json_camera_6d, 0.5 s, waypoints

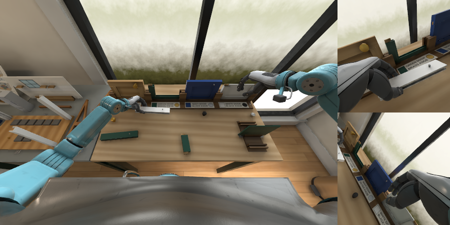R 340 -98 513, -8 39 92, -36 -87 34, 14, tips 15 32 125, 24 62 126, 6 61 125. L -153 -22 692, 42 51 75, -2 83 -56, 30, tips 15 -24 124, 24 -69 126, 6 -69 125. Base. Head 0 56. Camera 631, 0 -56 -83
{"right": {"position": [0.340, -0.098, 0.513], "rotation": [-0.928, 0.308, -0.208, -0.363, -0.869, 0.336], "gripper": 0.014, "thumb": [0.015, 0.032, 0.125], "index": [0.024, 0.062, 0.126], "middle": [0.006, 0.061, 0.125]}, "left": {"position": [-0.153, -0.022, 0.692], "rotation": [0.906, -0.223, -0.359, -0.016, 0.830, -0.557], "gripper": 0.030, "thumb": [0.015, -0.024, 0.124], "index": [0.024, -0.069, 0.126], "middle": [0.006, -0.069, 0.125]}, "base": [0.000, 0.000, 0.000], "head": [0.000, 0.978]}

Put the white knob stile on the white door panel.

{"right": {"position": [0.327, -0.095, 0.512], "rotation": [-0.943, 0.217, -0.251, -0.302, -0.874, 0.380], "gripper": 0.029, "thumb": [0.015, 0.022, 0.125], "index": [0.023, 0.072, 0.126], "middle": [0.006, 0.071, 0.125]}, "left": {"position": [-0.138, -0.028, 0.680], "rotation": [0.909, -0.132, -0.396, -0.095, 0.859, -0.504], "gripper": 0.015, "thumb": [0.021, -0.063, 0.107], "index": [0.021, -0.045, 0.117], "middle": [0.005, -0.050, 0.117]}, "base": [0.000, 0.000, 0.000], "head": [0.000, 0.978]}
